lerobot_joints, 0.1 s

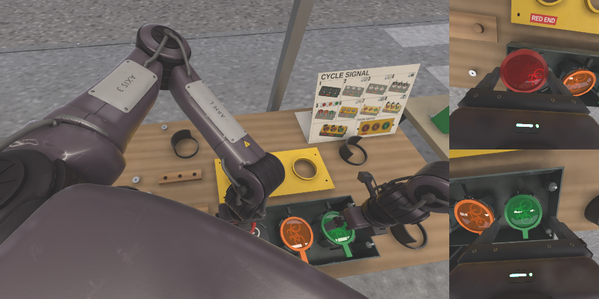R joints 92 54 -118 115 -66 -9 -67, 389 -230 140, -1 0 -100, 58 -81 0, 110. L joints 87 18 -115 128 -71 -19 55, 248 54 145, 0 0 -100, 60 -80 0, 99. Torso joints 846. Base. Camera 117 31 742, 47 25 -85, 47 -88 0
{"right_j1.pos": 92.1, "right_j2.pos": 54.0, "right_j3.pos": -117.8, "right_j4.pos": 114.9, "right_j5.pos": -65.5, "right_j6.pos": -9.5, "right_j7.pos": -67.0, "right_grip.pos": 100, "left_j1.pos": 86.6, "left_j2.pos": 17.7, "left_j3.pos": -115.2, "left_j4.pos": 128.4, "left_j5.pos": -71.0, "left_j6.pos": -18.9, "left_j7.pos": 55.0, "left_grip.pos": 90, "t1.pos": 845.6, "forward.pos": 0.0, "left.pos": 0.0, "turn_left.pos": 0.0}

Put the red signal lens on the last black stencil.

{"right_j1.pos": 92.2, "right_j2.pos": 54.0, "right_j3.pos": -117.7, "right_j4.pos": 115.1, "right_j5.pos": -65.7, "right_j6.pos": -9.4, "right_j7.pos": -66.9, "right_grip.pos": 100, "left_j1.pos": 86.6, "left_j2.pos": 5.5, "left_j3.pos": -116.0, "left_j4.pos": 121.8, "left_j5.pos": -69.2, "left_j6.pos": -16.6, "left_j7.pos": 59.8, "left_grip.pos": 85, "t1.pos": 844.4, "forward.pos": -0.1, "left.pos": 0.0, "turn_left.pos": 0.0}
